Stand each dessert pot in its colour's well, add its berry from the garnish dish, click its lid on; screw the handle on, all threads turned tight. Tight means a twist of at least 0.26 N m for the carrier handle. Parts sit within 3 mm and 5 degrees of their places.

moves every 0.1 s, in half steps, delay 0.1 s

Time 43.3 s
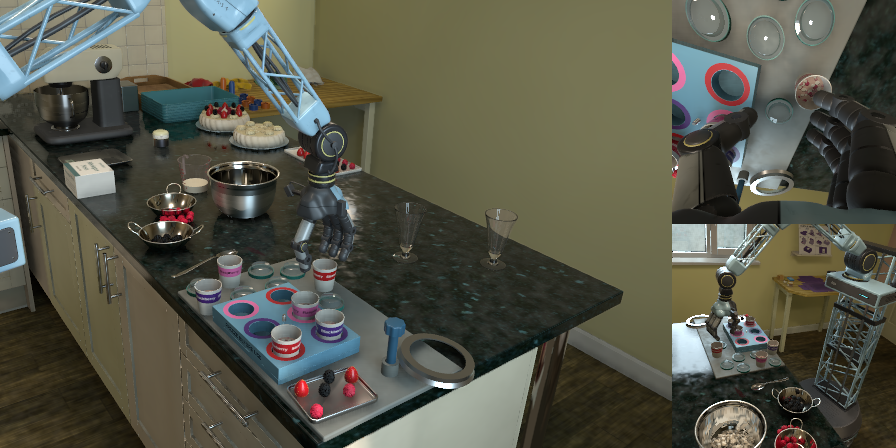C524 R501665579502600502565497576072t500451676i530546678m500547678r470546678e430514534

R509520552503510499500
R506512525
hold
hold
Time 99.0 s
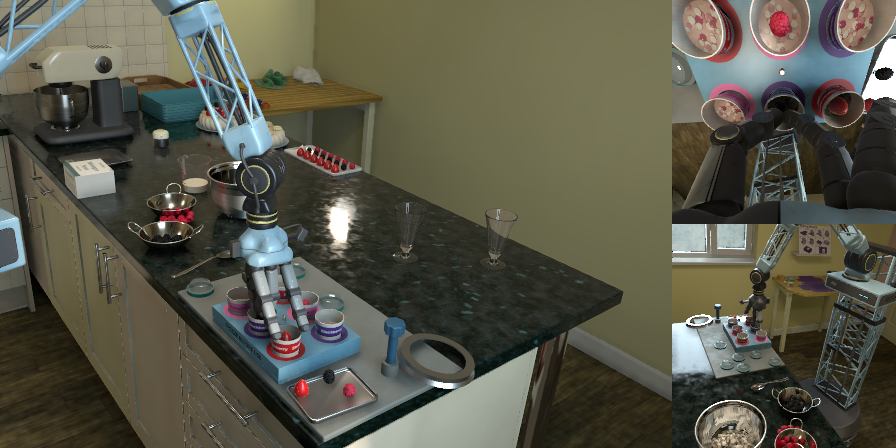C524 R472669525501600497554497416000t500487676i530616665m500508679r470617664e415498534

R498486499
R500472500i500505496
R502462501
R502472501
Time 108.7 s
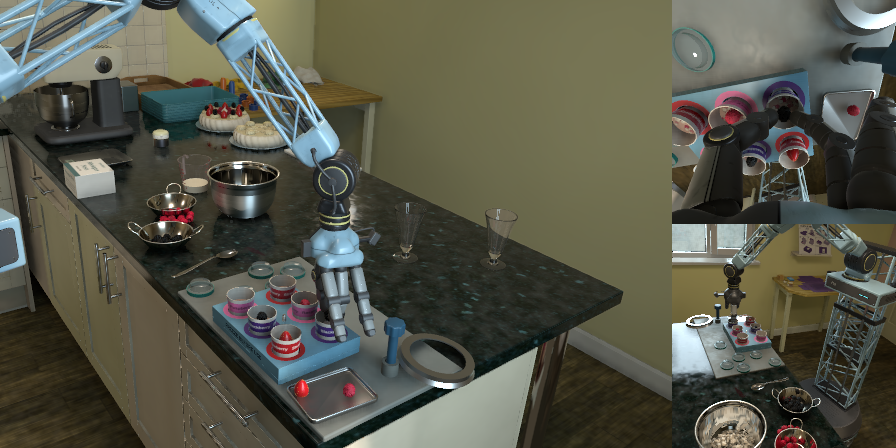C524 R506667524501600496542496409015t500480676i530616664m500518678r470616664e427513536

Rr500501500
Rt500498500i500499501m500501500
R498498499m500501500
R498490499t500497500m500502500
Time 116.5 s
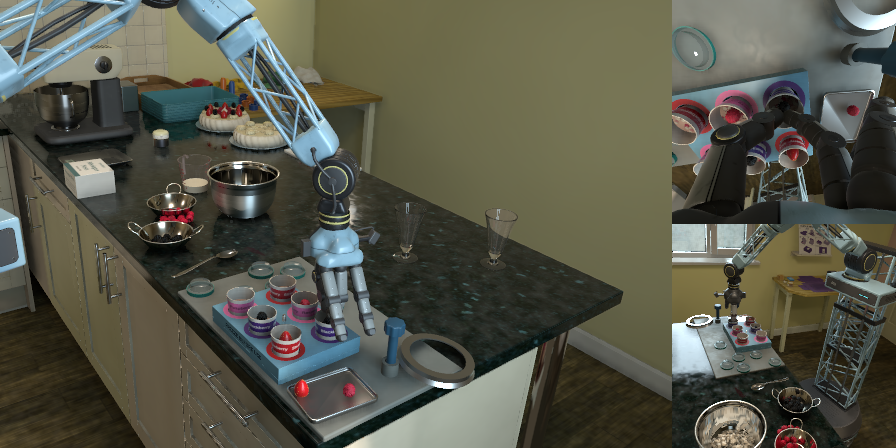C524 R506668524501600496542496409000t500487676i530615665m500508678r470617663e427513535

R500506500
Rm500496499
R503502499
hold
R503502499
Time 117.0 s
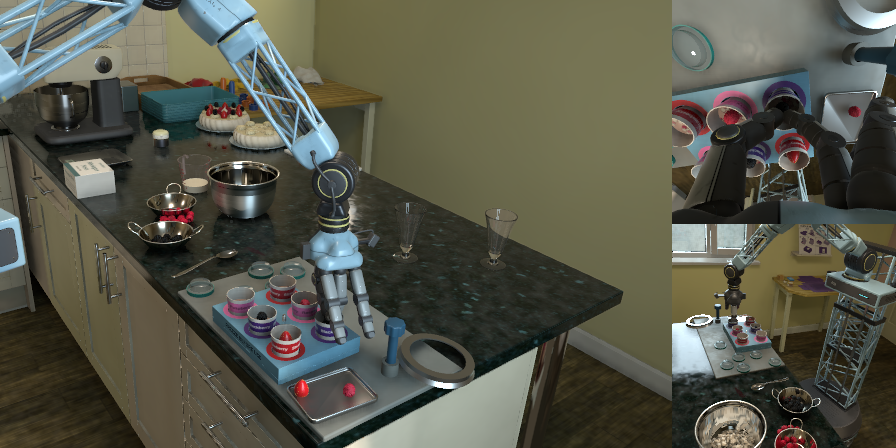C524 R506669524501600496542496409000t500488676i530615665m500507678r470617663e428513535

hold
R501498498
R500492500
R500484500
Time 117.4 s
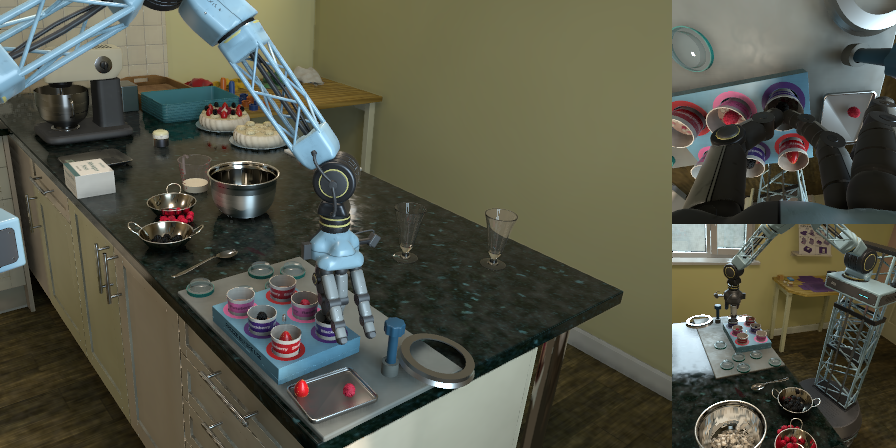C524 R506668524501600496542496409000t500488676i530615665m500507679r470617663e428513535

R500470500
R500460500e482478502
R500470500
hold
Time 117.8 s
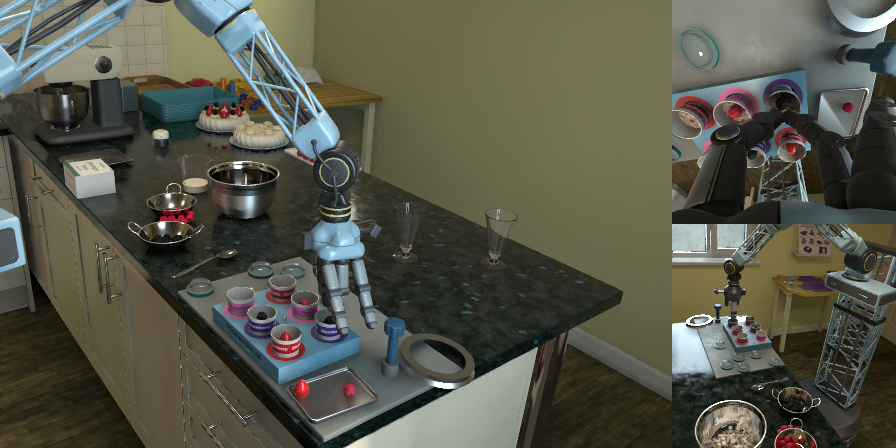C524 R506662524501600496542496409000t500488676i530615665m500507679r470617663e425509535

hold
hold
R500510500
R501520503
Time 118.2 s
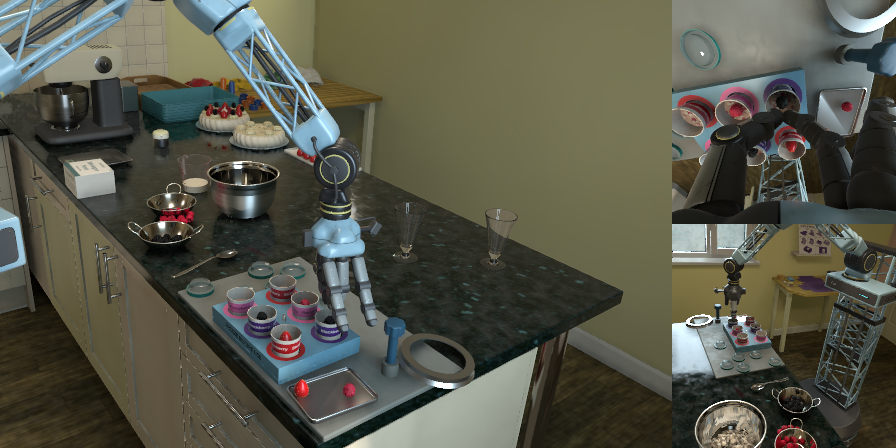C524 R506662524501600496542496409000t500488676i530615665m500507679r470617663e425510535

R501526503
R501522503
R500514500
hold
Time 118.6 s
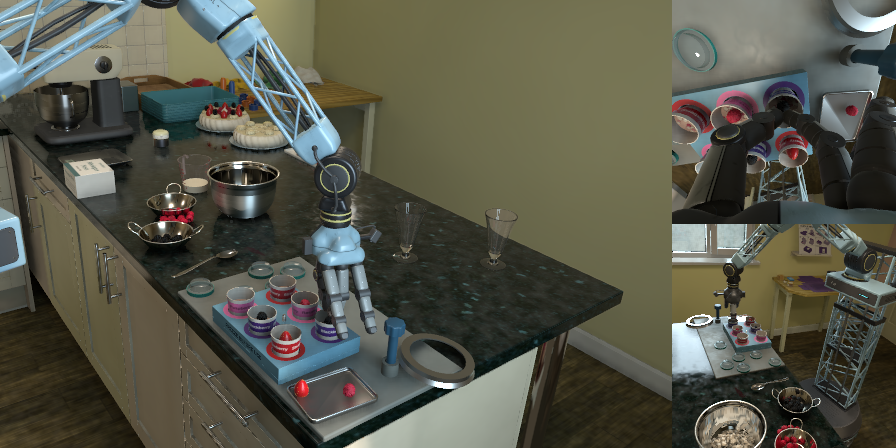C524 R506667525501600496542496409000t500488676i530615665m500507679r470617663e427513536

R500500500
hold
hold
R498506499m500497498
R498512499
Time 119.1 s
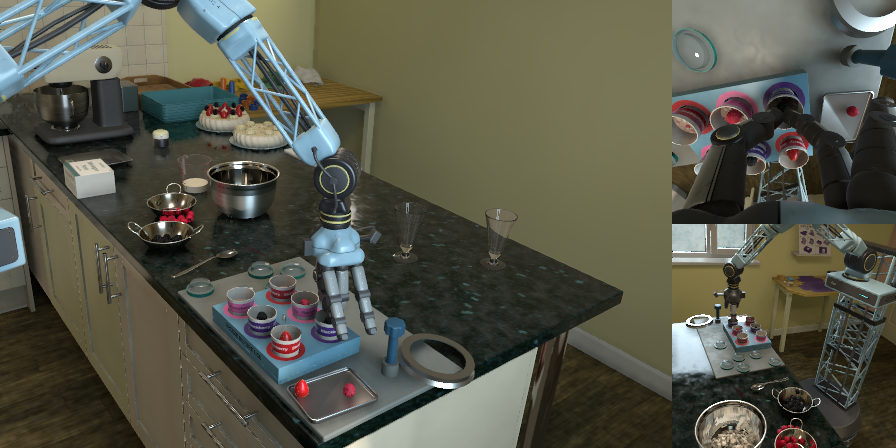C524 R506667525501600496542496409000t500488676i530615665m500507678r470617663e427513536

R499512497m500497499
R500506500m500497499
R500504500m500496499
R498504499
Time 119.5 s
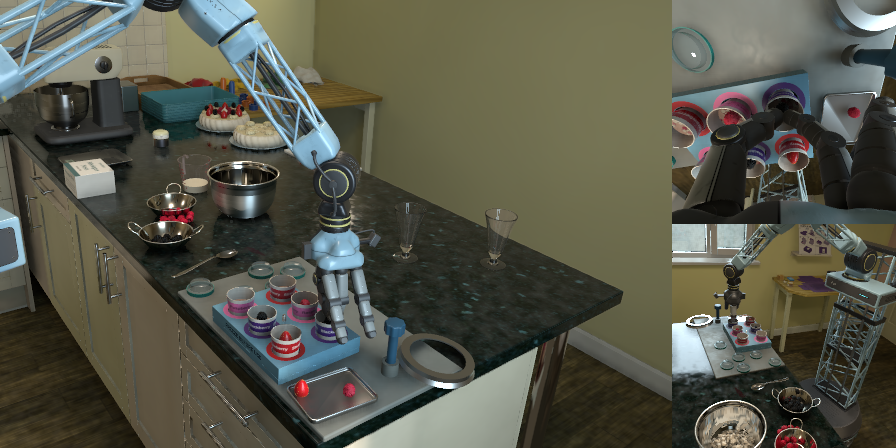C524 R506669524501600496542496409000t500488676i530615665m500508678r470617663e428514536

R499504497
R499502497m500496499
R499500497
hold
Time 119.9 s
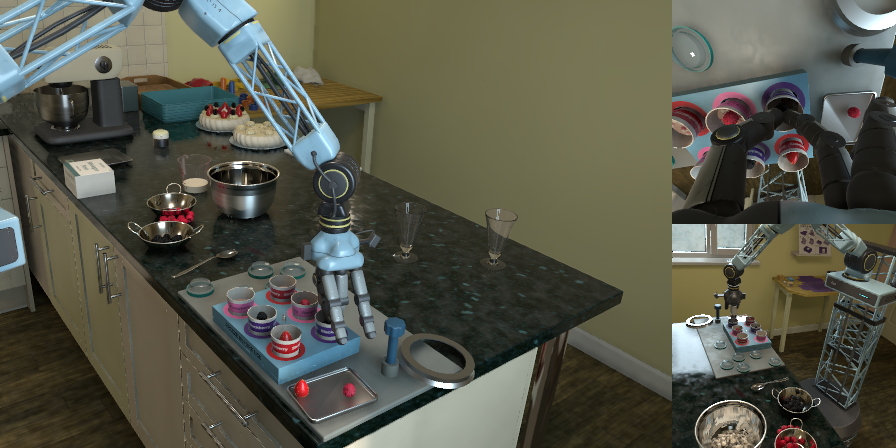C524 R506669524501600496542496409000t500488676i530615665m500507679r470617663e428514536

R500494500
R500486500
R502470501m500497498
R502458501
R502468501
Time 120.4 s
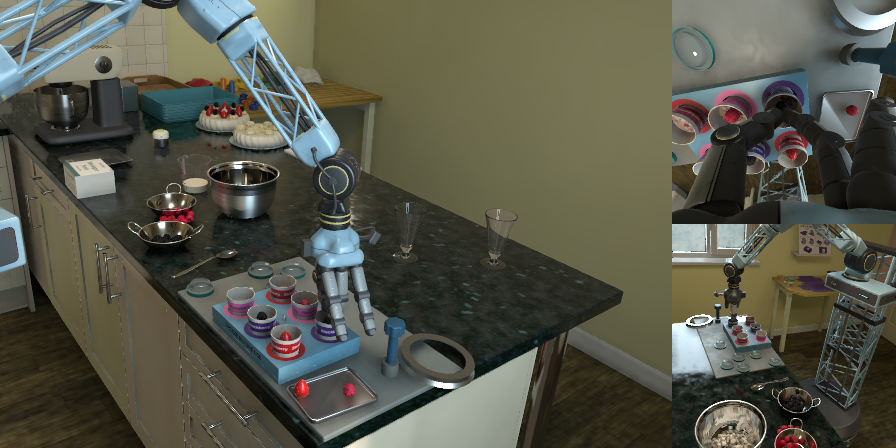C524 R506665524501600496542496409000t500488676i530615665m500507678r470617663e426510535

R500488500
hold
hold
R498508499
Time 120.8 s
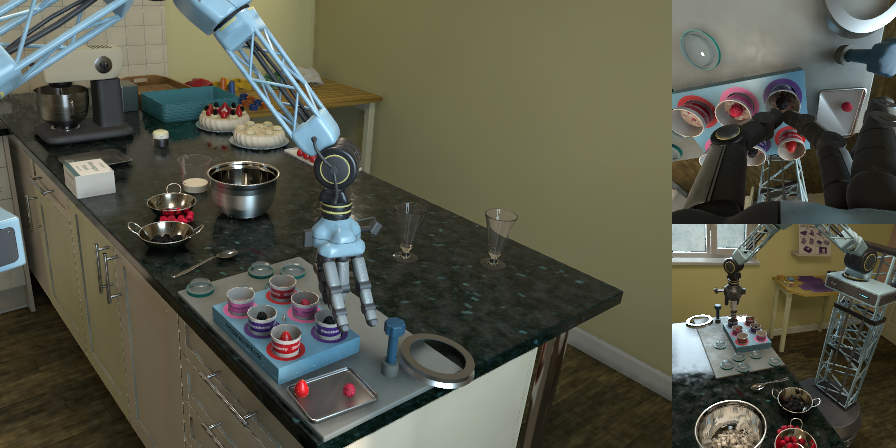C524 R506662524501600496542496409000t500488676i530615665m500508678r470617663e425509535

R497518501
R499526504
R499524504
R498516499
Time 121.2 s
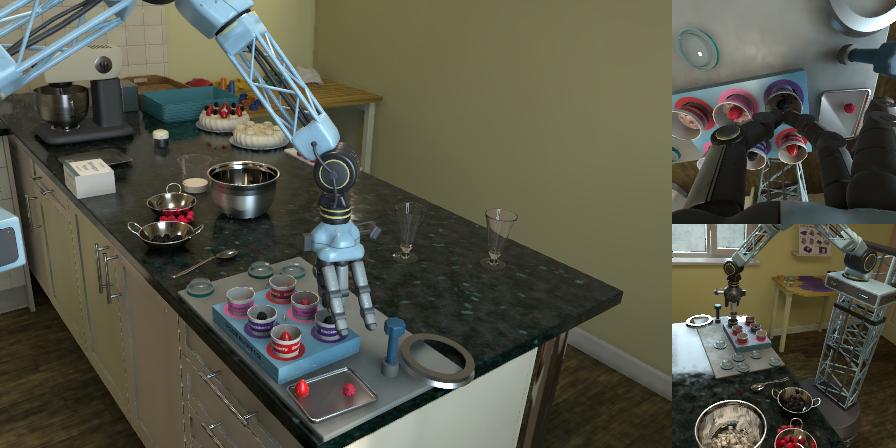C524 R506666525501600496542496409000t500488676i530615665m500508678r470617663e427512536

hold
R500500500
hold
hold
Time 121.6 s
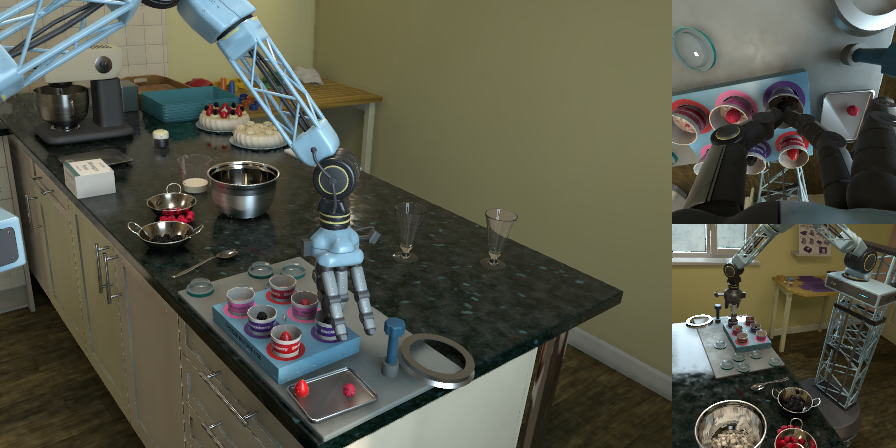C524 R506667524501600496542496409000t500488676i530615665m500508678r470617663e427512536

hold
R500506500
R500512500
R500512500
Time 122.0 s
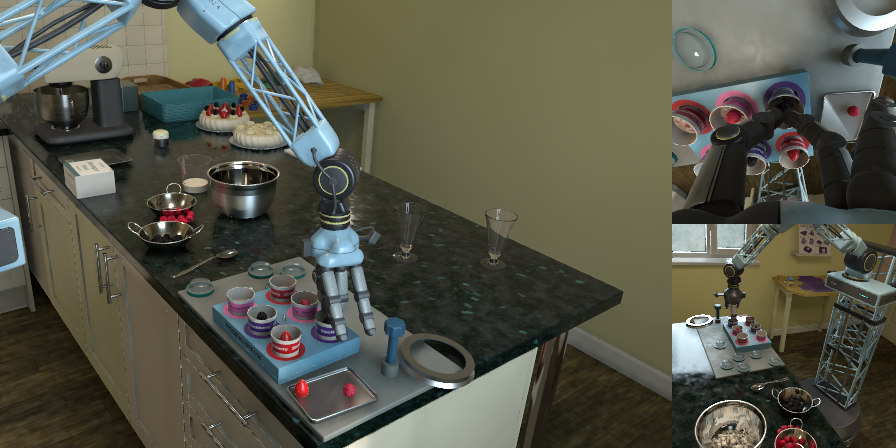C524 R506668525501600496542496409000t500488676i530615665m500508678r470617663e427513536

R500508500
R499504497m500496499
hold
hold
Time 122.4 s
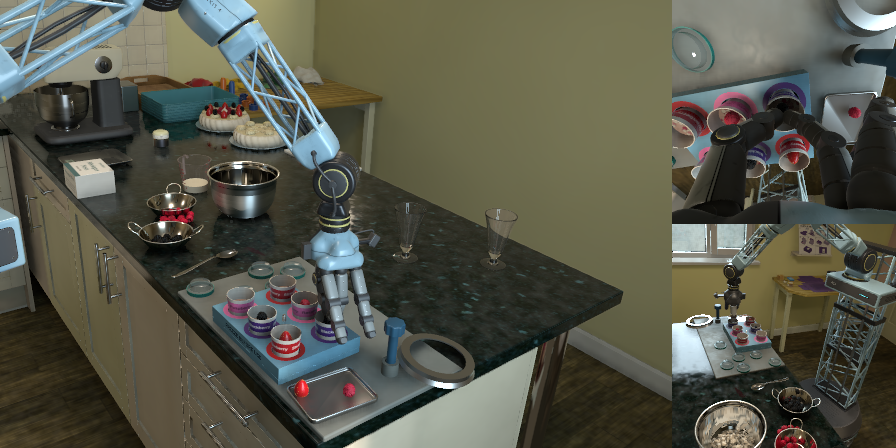C524 R506669524501600496542496409000t500488676i530615665m500507678r470617663e428514536

R501502498
hold
R501500498
R499494497
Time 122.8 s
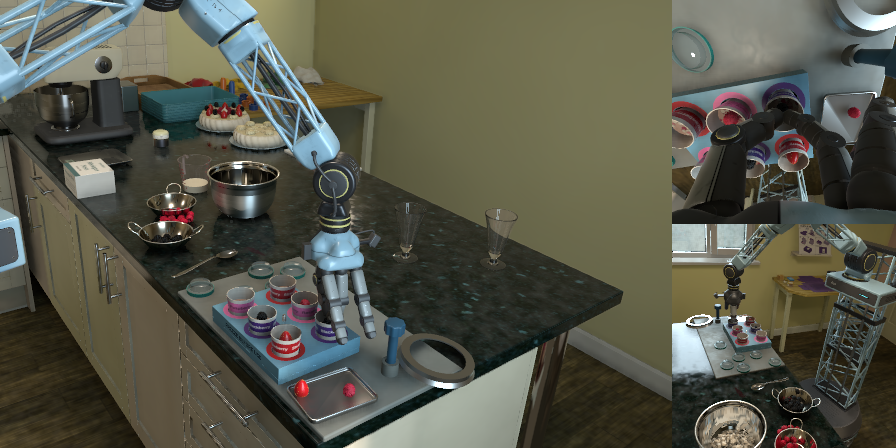C524 R506669524501600496542496409000t500488676i530615665m500507678r470617663e428514536

R498486499
R500470500
R501458503
R500468500
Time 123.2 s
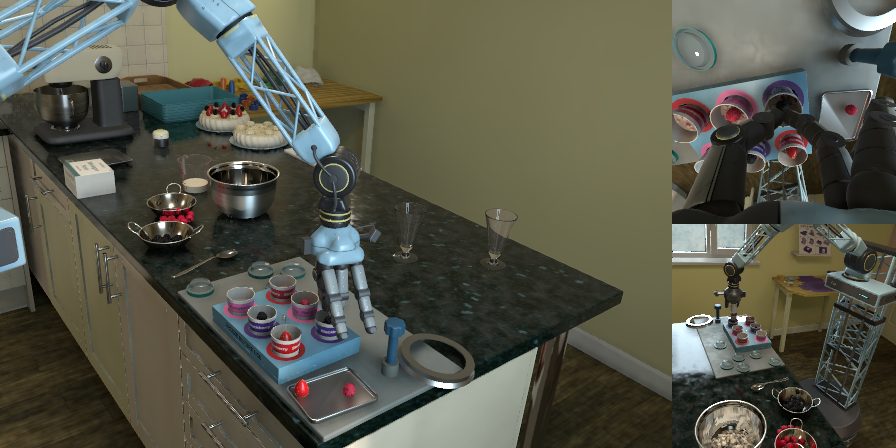C524 R506663524501600496542496409000t500488676i530615665m500507678r470617663e426510535

R500488500
hold
hold
R503492486500494500500i500505496m500497499r500504496
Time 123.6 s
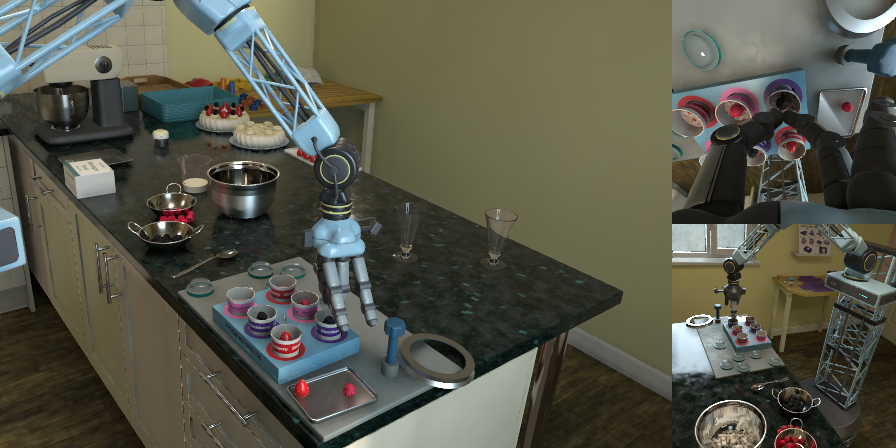C524 R506662524501600496542496409000t500488676i530615665m500507678r470617663e425509535

R507486468500484500500t500499500i500509493m500501499r500505496
R517496438500474500500t500492500m500509500
R524514413500468500500t500488500i500508493m500514500r500504497
R527530399500464500500t500489500m500514500r500505496e555506434
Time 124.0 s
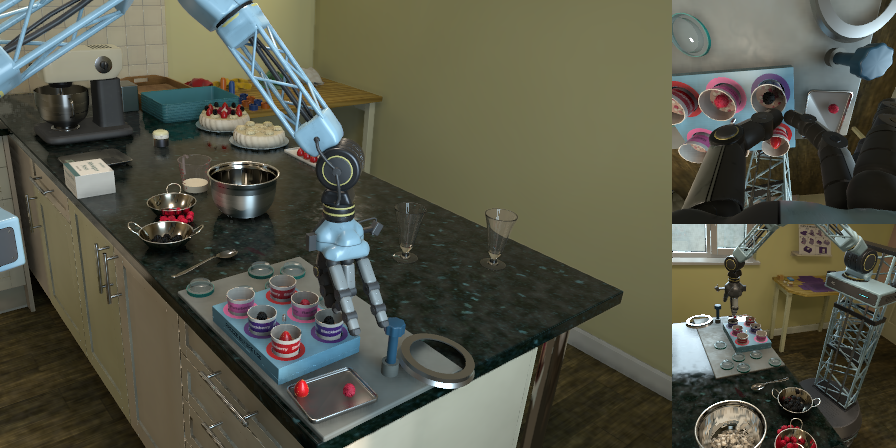C524 R509662513502600496556496417008t500482676i530623659m500514678r470621660e430507527

R528538395500464500500i500502498m500509500
R527544399500464500500t500496500r500503497
R526544407500466500500
R519542428500472500500r500503497
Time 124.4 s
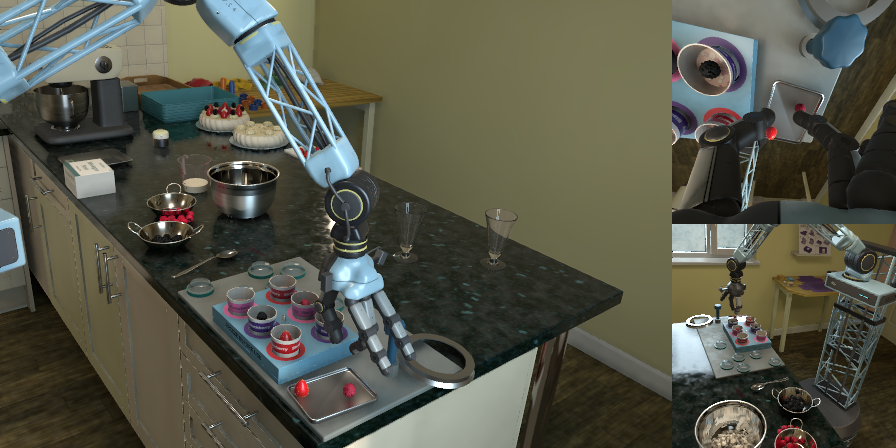C524 R515670493502600497576496435024t500475676i530625657m500523678r470622659e443510512

R511532455501480498500
R505518480r500504496
hold
hold
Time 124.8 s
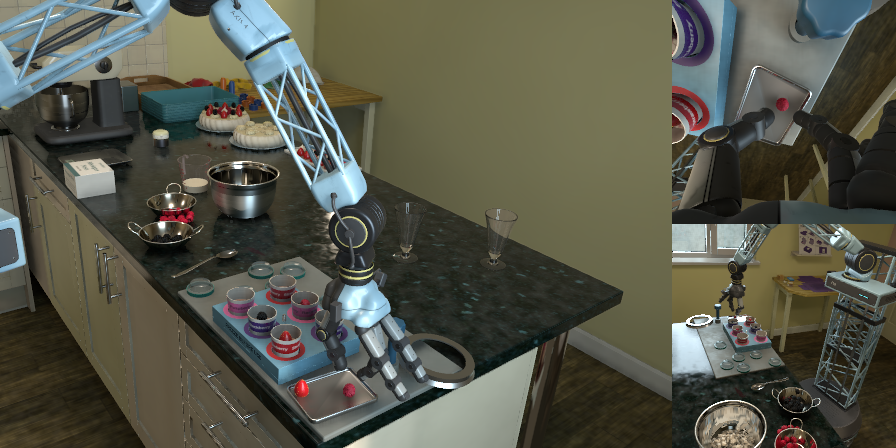C524 R517675486503600497581496442025t500475676i530625657m500523678r470622659e447513506

Rr500504496
R497502501
R498512499
R496524499
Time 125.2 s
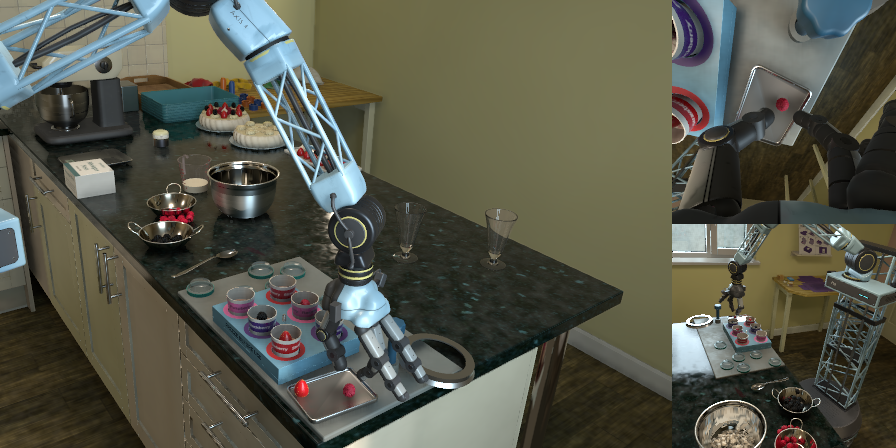C524 R516676486503600497581496442025t500475676i530625657m500523678r470622660e447513506

R498532499
R498534499
R498528499
R500522500
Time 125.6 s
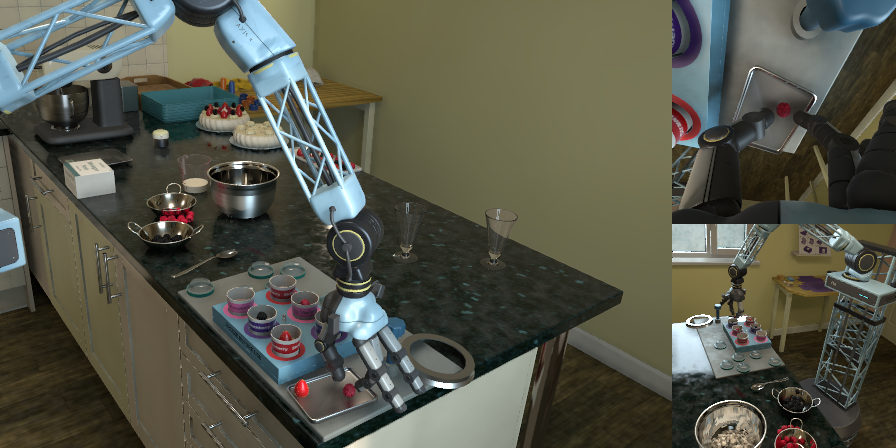C524 R516682486503600497581496442025t500475676i530625657m500523678r470622660e450517506

hold
hold
hold
R498500499
hold
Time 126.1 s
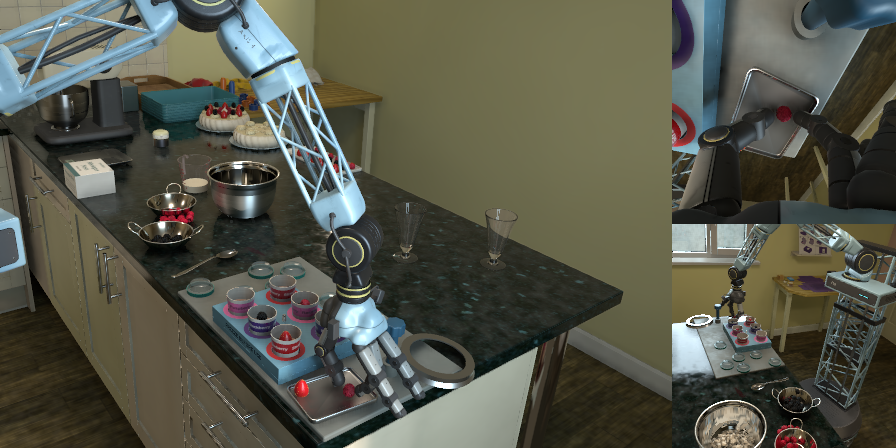C524 R516684486503600497581496441025t500475676i530625657m500523678r470622660e450518505

hold
R499500497
hold
hold
hold
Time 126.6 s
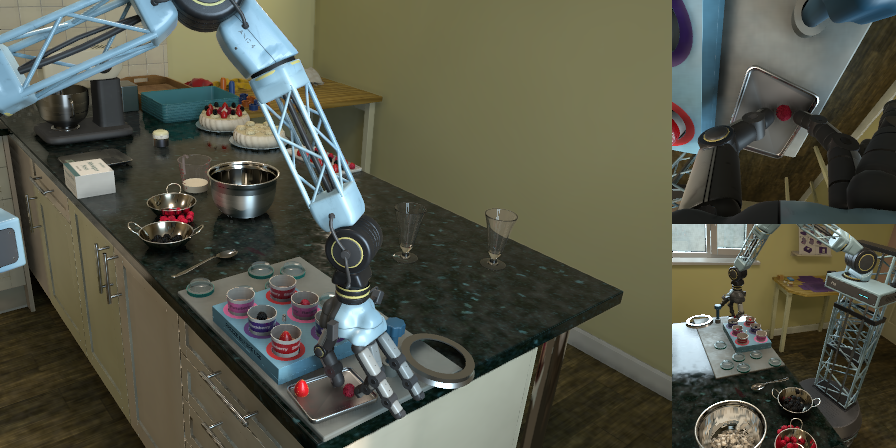C524 R516684486503600497581496441025t500475676i530625657m500523678r470622660e450518505

Rt500504500m500496500r500503497
Rt500505500m500495500
Rt500505500m500495500
Rt500505500m500495500
Rt500505500m500495500
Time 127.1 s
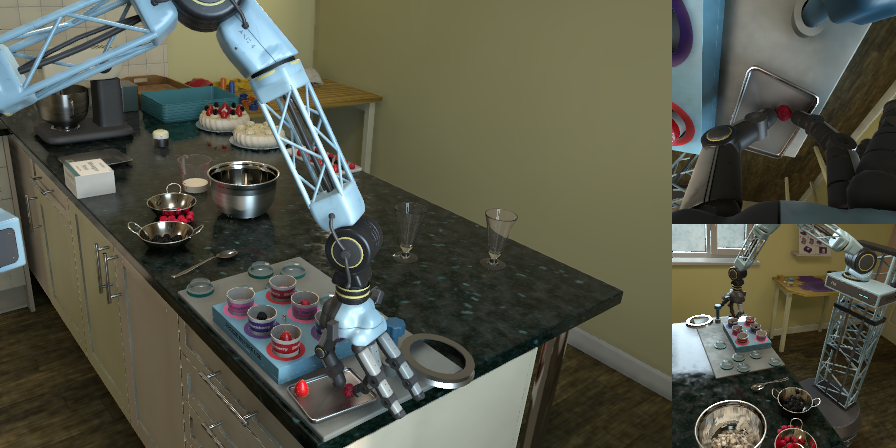C524 R516684486503600497581496441016t500479676i530625657m500519678r470621660e450518505

Rt500501499i500499501m500497499r500503497
R500488500500498500500t500501499i500497503r500502498
R499468502500496500500i500495504r500501499
R490442511500492500500r500501499
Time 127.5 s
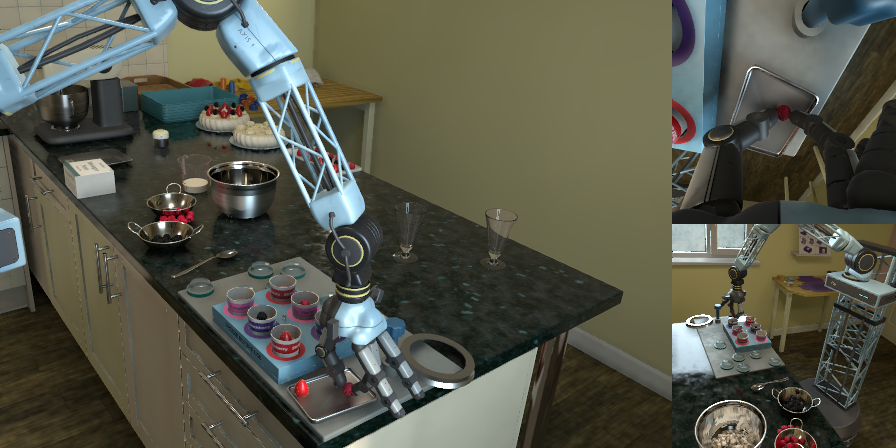C524 R516681486503600497582496443015t500480676i530622659m500518678r470620662e449516505

R474420525500484500500i500498502
R453416543499476502500i500498502
R439424559499472502500
R427440570499468502500i500499500r500502498
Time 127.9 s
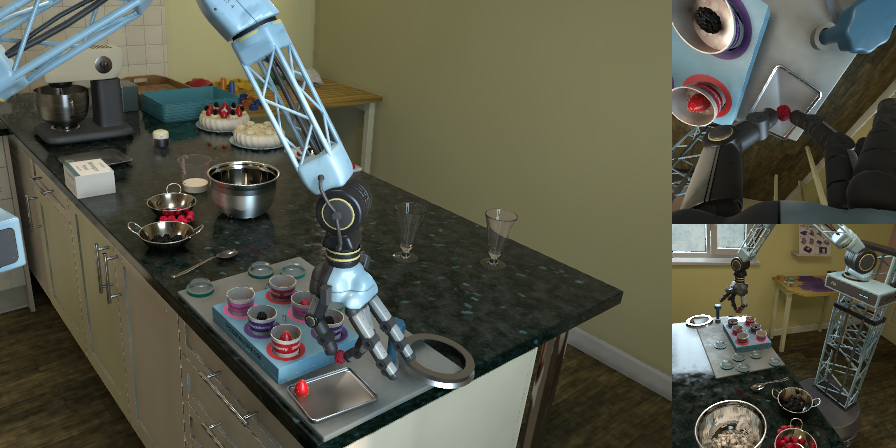C524 R508665494504600498589495455015t500480676i530619662m500518678r470618663e439501507

R421454576499466502500
R417466579499466502500i500500499
R417476581499466502500i500499501
R417484581499466502500
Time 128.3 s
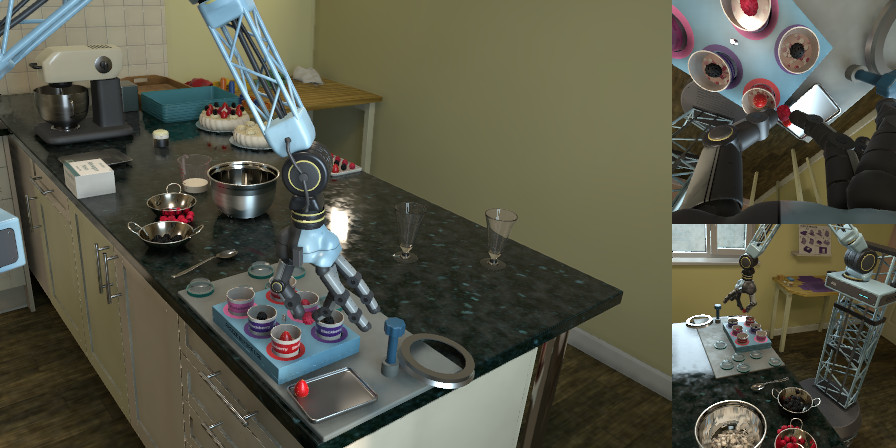C524 R491657510504600498597495478015t500480676i530619662m500518678r470616665e426490512

R415490581501464503500
R415496581501464503500
R417500581499464502500e454484535
R417506581500464500500e456490540
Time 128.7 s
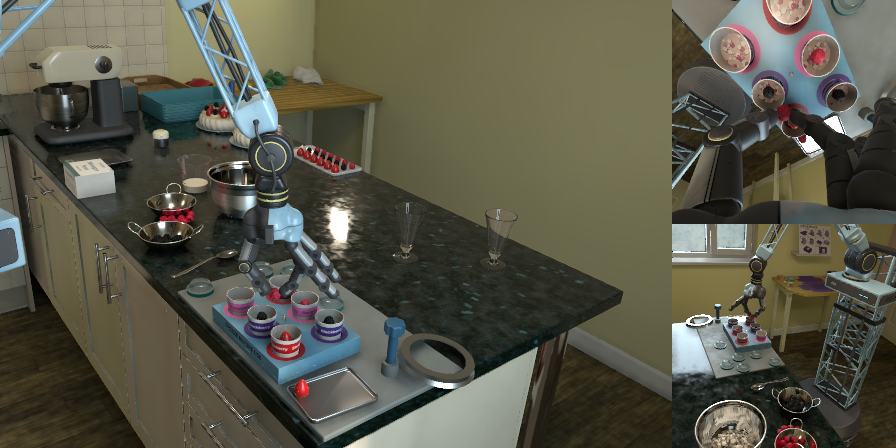C524 R474656527504600499600496503015t500480676i530618663m500518678r470616665e416485518

R419514582502464501500
R431520565501468503500
R453524543499474502500
R474520525500484500500
